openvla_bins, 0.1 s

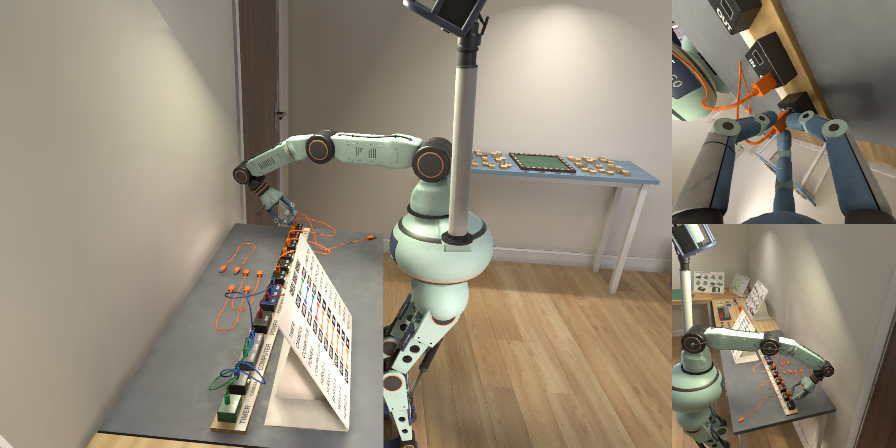R -168 -14 1908, 67 71 20, -26 -3 97, 13, tips 0 -17 147, 10 6 144, -13 8 146. Base. Camera 843, 4 -91 -41

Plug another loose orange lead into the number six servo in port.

128 128 128 128 127 130 0 128 130 126 125 126 126 131 126 126 128 128 128
